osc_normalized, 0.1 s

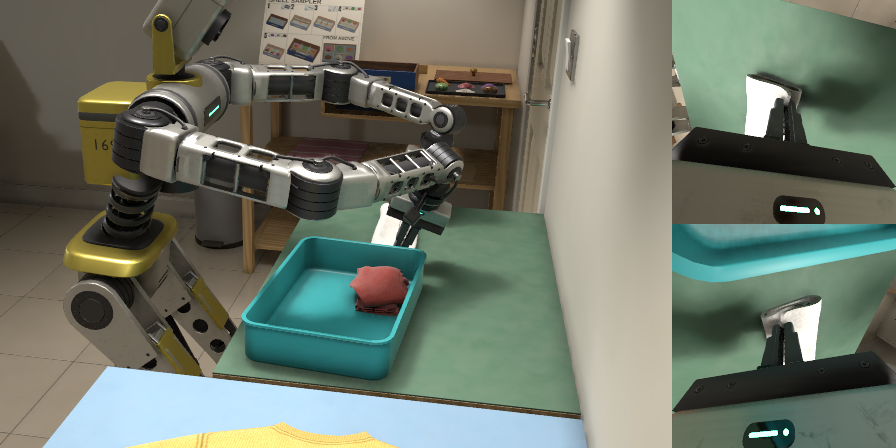R 480 -5 837, -32 26 -91, -94 -2 33, 4. L 493 231 838, -33 1 -95, 95 -3 -33, 4. Base. Camera 509 -1490 1473, -10 92 -37, 99 11 2

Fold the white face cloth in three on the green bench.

[0.015, 0.000, -0.012, 0.007, 0.010, 0.000, 0.65, 0.017, 0.001, -0.010, 0.003, 0.008, 0.001, 0.75, 0.000, 0.000, 0.000]
